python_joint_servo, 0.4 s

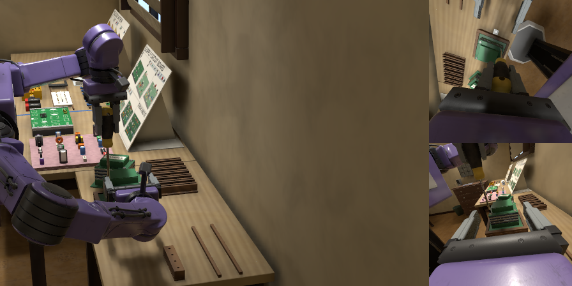R joints 82 77 68 122 22 -52 68, 379 -99 922, 2 100 0, 100 -2 0, 94. L joints 95 15 111 110 -23 -141 -109, 341 -18 1035, 1 0 -100, -99 -15 0, 32. Torso joints 676. Base. Camera 120 -1618 1591, 28 90 -35, 96 -29 2
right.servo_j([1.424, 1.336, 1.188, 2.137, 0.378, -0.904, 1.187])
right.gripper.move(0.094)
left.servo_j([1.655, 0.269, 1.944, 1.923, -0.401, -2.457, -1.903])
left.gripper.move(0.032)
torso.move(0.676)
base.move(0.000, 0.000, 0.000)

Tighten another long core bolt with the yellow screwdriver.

right.servo_j([1.424, 1.337, 1.188, 2.138, 0.377, -0.904, 1.187])
left.servo_j([1.777, 0.301, 1.858, 1.912, -0.421, -2.301, -1.622])
left.gripper.move(0.000)
